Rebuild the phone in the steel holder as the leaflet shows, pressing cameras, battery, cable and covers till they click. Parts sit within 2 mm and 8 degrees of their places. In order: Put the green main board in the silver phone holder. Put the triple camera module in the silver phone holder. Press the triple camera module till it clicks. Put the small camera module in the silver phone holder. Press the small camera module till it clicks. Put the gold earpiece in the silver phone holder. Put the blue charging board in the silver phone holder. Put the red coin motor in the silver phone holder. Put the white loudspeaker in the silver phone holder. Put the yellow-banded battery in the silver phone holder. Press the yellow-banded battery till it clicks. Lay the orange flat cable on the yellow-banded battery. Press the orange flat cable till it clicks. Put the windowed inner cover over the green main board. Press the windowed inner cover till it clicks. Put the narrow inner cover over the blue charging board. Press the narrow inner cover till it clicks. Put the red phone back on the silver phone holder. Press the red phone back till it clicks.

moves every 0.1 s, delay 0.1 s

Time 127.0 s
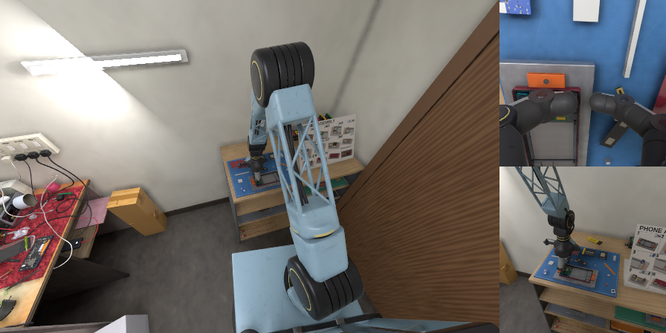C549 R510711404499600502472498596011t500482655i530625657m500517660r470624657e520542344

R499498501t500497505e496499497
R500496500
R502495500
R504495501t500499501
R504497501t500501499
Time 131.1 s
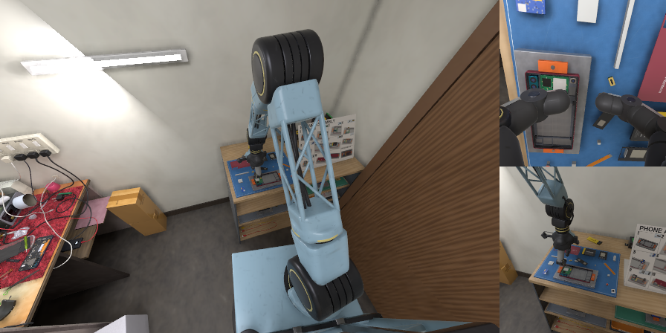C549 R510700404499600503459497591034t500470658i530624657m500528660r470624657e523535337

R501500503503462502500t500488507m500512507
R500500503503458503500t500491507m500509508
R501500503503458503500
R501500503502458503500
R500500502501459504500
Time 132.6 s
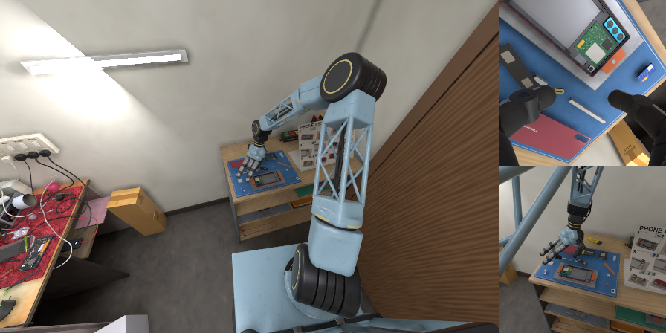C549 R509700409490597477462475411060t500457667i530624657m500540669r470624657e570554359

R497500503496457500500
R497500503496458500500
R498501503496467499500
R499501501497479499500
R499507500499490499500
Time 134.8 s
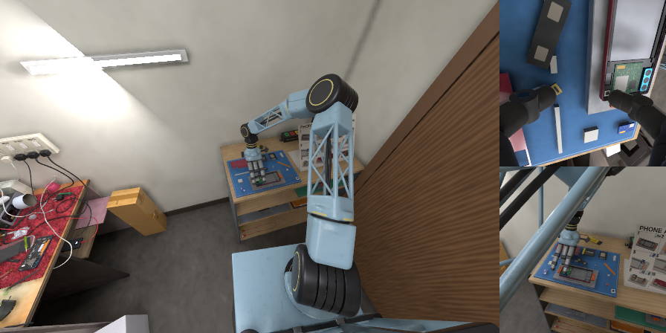C549 R509709410508595469525468409060t500457667i530624657m500540669r470624657e566568369

R502500493
R502500493
R501500493
R501500493
R502500494
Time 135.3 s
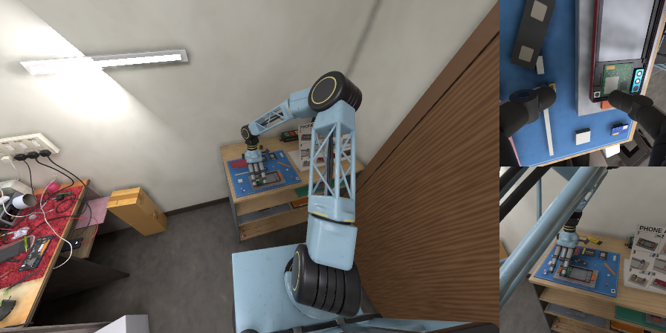C549 R509708406508595470525469408060t500457667i530624657m500540669r470624657e567565368

R502499496
hold
R499498501
R499497502
R499494501
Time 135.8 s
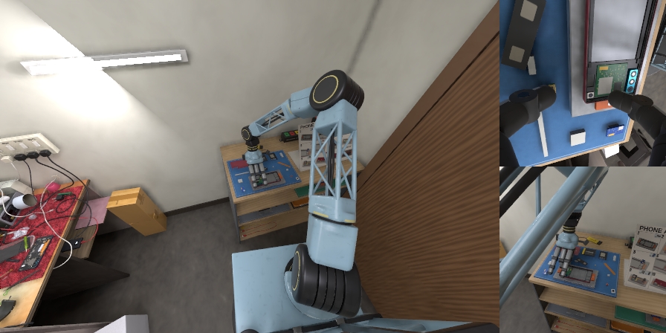C549 R510708405508595470525469408060t500457667i530624657m500540669r470624657e567564367

R500491500t500502497m500498497
R500486500t500506492m500495492
R500482500t500509491m500492492
R500484500t500510494m500491495
R501490500500501500500m500490498
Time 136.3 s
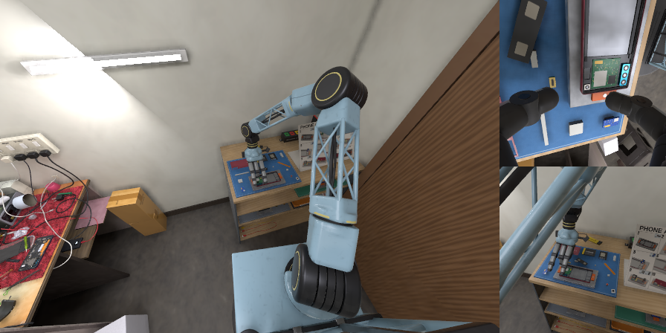C549 R510702405508595470525469408049t500462661i530624657m500535662r470624657e568561365

R500496501501507500500t500505499m500490499
R500499502502514501500t500504500m500489499
R500499503505524501500t500504501m500495500
R501499505507532500500t500505501m500495500
R500499505508536499500
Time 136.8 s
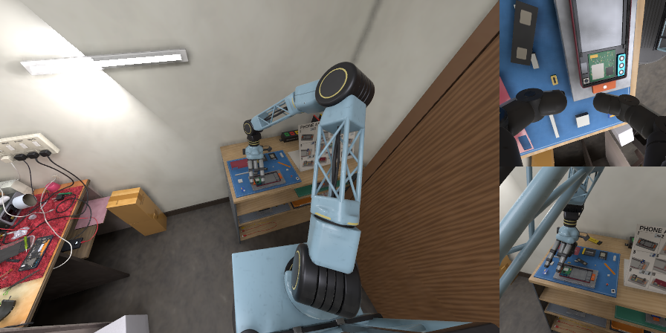C549 R510700406500596474500474404026t500472658i530624657m500521660r470624657e569555360

R499500505507537499500t500504500
R499499505507536498500t500504500
R499499505507536497500t500504500
R497499504506536496500t500500499m500499500
R498499505505536495500t500502498i500498502m500495498r500498502
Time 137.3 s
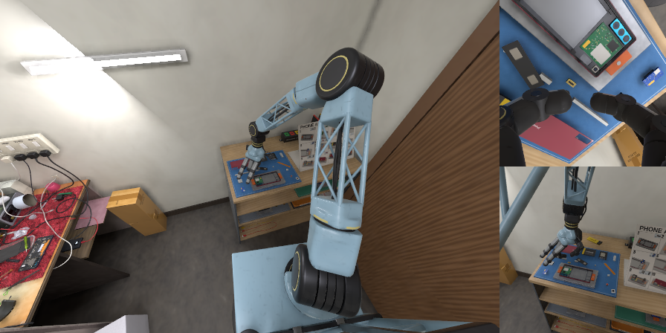C549 R509700409492599490438487423018t500477658i530624657m500518660r470624657e561545353

R498499505505536494500t500501500i500501500m500501500r500501500
R497499505504534494500t500502499i500500501m500499499r500499500
R497499503503527495500t500502501i500500499m500503501r500501499
R499501503502518496500r500501499
R500512501501508498500i500501499r500503497
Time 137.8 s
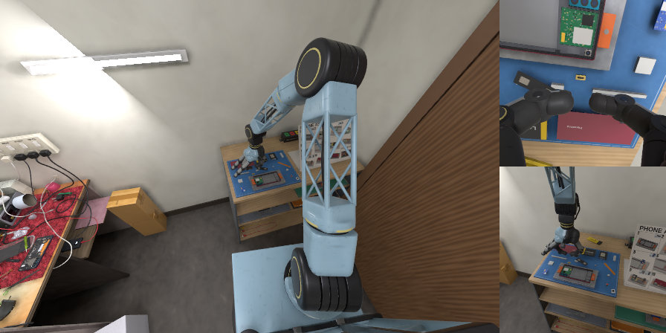C549 R508699412499600499405499469016t500479658i530623658m500518659r470622660e545541348

R500523500500502499500r500504496
R500526500r500503497
R499521500r500504496
R500515500
R501510501
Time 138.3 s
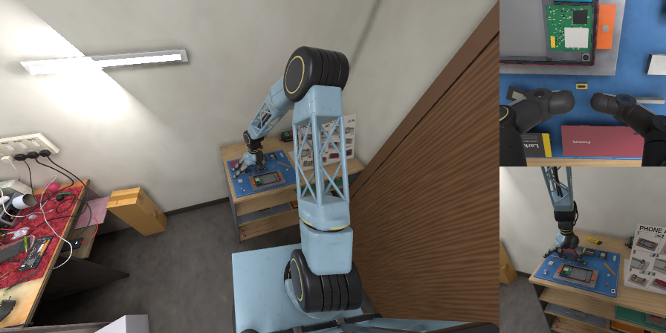C549 R508710412501600499404500474016t500479658i530625657m500519660r470622660e542547354

hold
R500501499
hold
hold
hold
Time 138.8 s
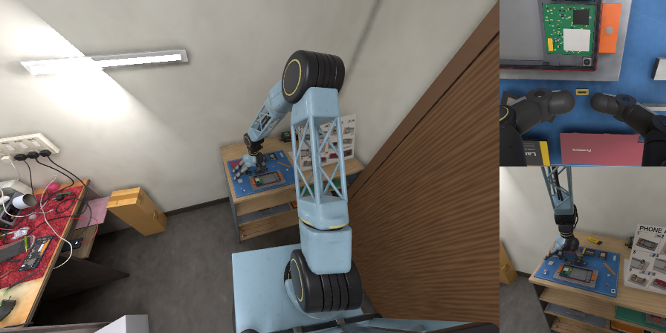C549 R508712412501600499404500473016t500479658i530625657m500519660r470622660e541547355

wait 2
R500505500499497502500
R501509500499495503500
R502509501499496503500
R500505500
hold
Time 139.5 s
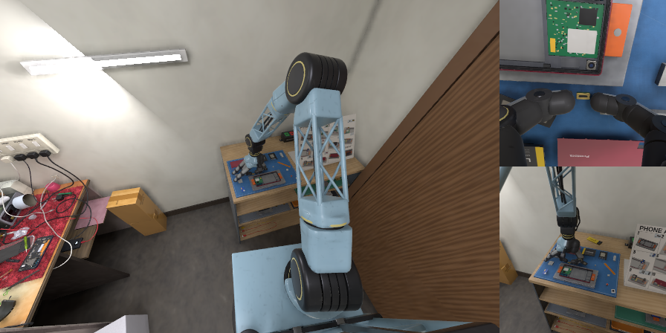C549 R508715412498600498405497469016t500479658i530625657m500519660r470622660e545550357

hold
Rt500502500m500499500r500503497
Rt500505500m500495500
hold
Rt500504500m500495500
Rt500504500m500495500
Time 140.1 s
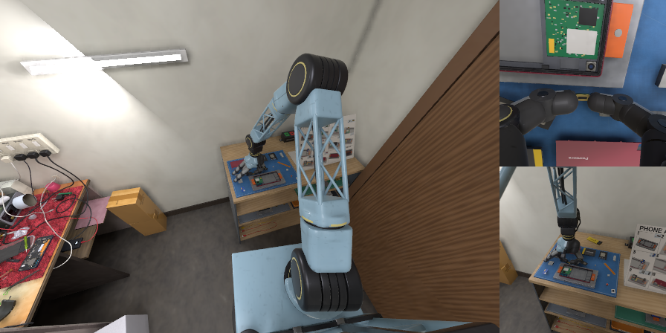C549 R508715412497600498405497468009t500483658i530625657m500515660r470621660e545550357

Rt500500499i500499501m500498499r500503497
Rt500501498i500493506m500496497r500499500
Rr500497502
Rt500503498i500492506m500495498r500496503
Ri500492506r500496503
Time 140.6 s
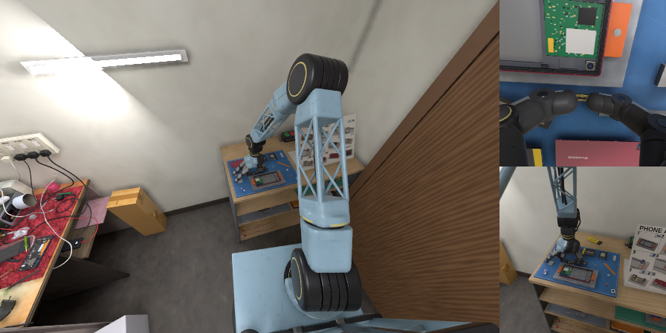C549 R508715412497600498405496468009t500482658i530619662m500514660r470618662e546550357

Ri500492506
Ri500492505r500497503
R502500500i500493505m500496498
R502498500i500494504r500499501
R502493500t500503499i500495503
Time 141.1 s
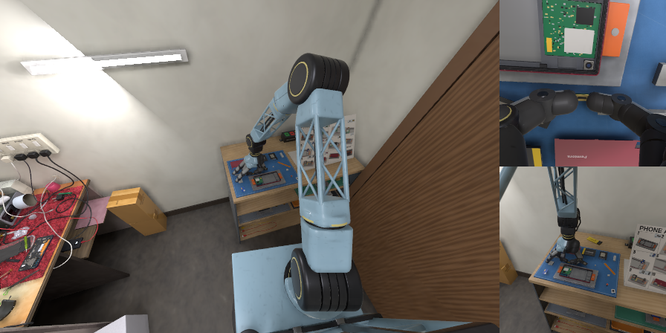C549 R508714412496600498405496469008t500482658i530614666m500514660r470617664e546550357

R502488500i500496502r500499500
R501481500500500499500i500498501e497487489
R502476496i500501499r500501499
R512479481500502499500i500502499r500504497
R523488468500503499500
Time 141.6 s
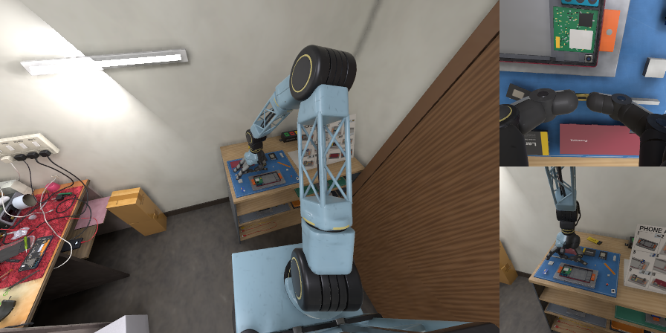C549 R509706411497600498405497469008t500483659i530610668m500514660r470612668e546545353

R519500475
R508508490i500501500r500504497
R500511500
R499509500
hold
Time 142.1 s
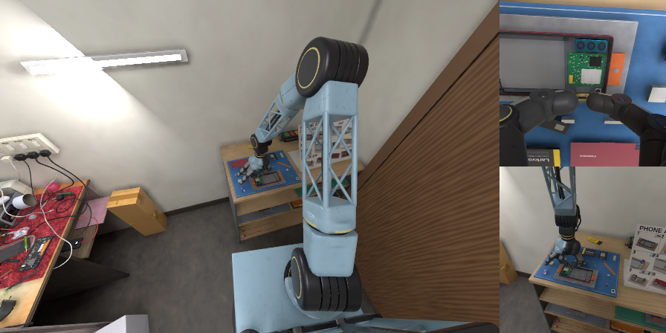C549 R515708402498600498404498471008t500483659i530613667m500514660r470617664e548541349

R500502500
Ri500501499
hold
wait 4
R500503499500499499500
R500505499
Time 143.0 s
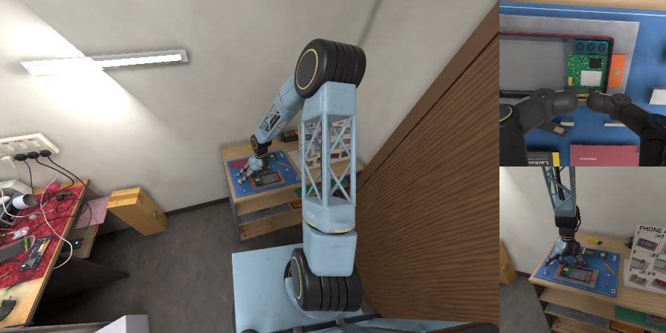C549 R515708402498600498404498471008t500483659i530613666m500514660r470617663e548541349

R500504499
hold
hold
hold
Rt500502499m500497498
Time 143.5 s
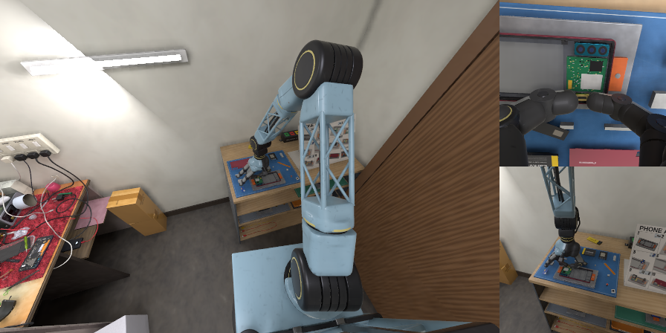C549 R515710402499600498404498471008t500483658i530613666m500514661r470618663e547542350

Rt500501500m500499500
Rt500499500m500501500
hold
Rt500498500m500502500
Rt500498500m500502500
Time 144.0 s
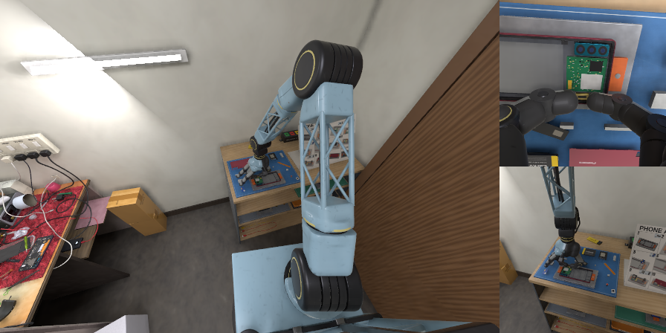C549 R515710402499600498404498470009t500482658i530613666m500515661r470618663e547542350

Rt500497500m500502500
hold
Rt500499500
R500496500
R500494500
R500495500t500501500i500503498r500502498
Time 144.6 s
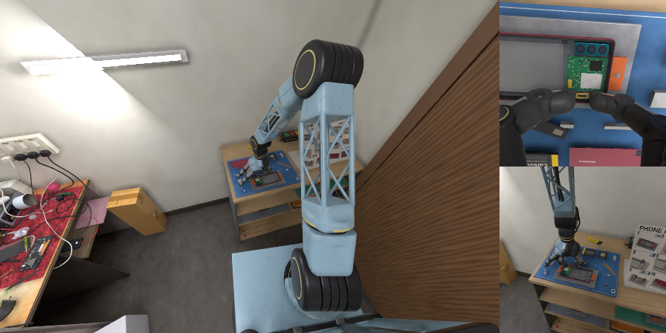C549 R515708402499600498404498470014t500480658i530613666m500517661r470618663e547541349

Ri500507495r500504496
Ri500509493r500506495
Ri500507494r500508493
R500499499r500508493
R500496500i500503497r500504496
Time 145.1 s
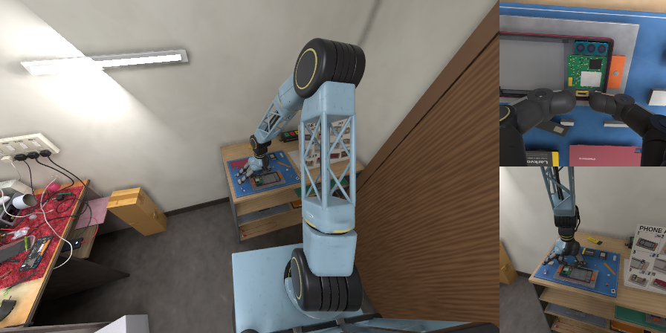C549 R515708402499600498404498470013t500480658i530623659m500517661r470622660e547541349

R500492499500501500500t500499499m500501499r500503497
R496489496500508500500t500495499m500505499r500503497
R491489491500517501500t500492500m500508500
R485492486500529501500t500491500m500509500
R481497481500539501500r500504496
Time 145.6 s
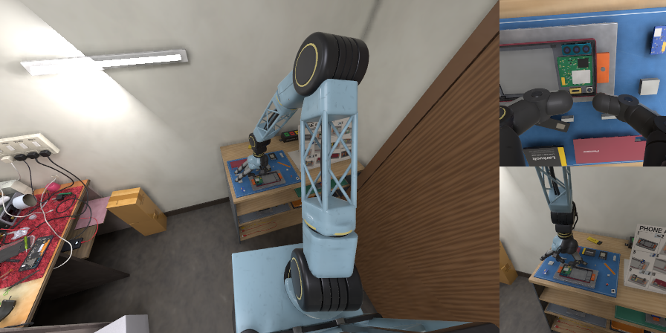C549 R512703400498600499401498487024t500476658i530624657m500523660r470622660e545538345

R478500480500543500500r500504496
R478500479500544500500
R478500480501544501500
R478500479501544501500
R478500479500543500500
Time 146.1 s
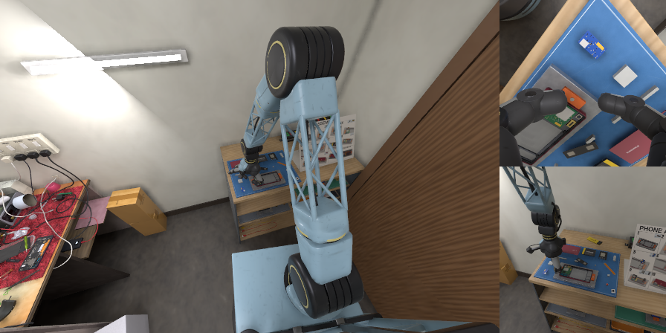C549 R500703388497600502427497569033t500471658i530624657m500527660r470622660e525533335

R479500480500541500500
R484501484500532500500
R490503489500522500500
R495510495500511500500
R498516499
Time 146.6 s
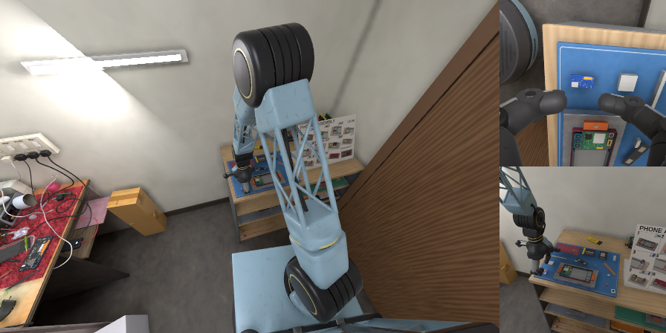C549 R493704381499600503470497595033t500471658i530624657m500527660r470622660e513532328

R499515500
R500511500
R500505500
hold
hold
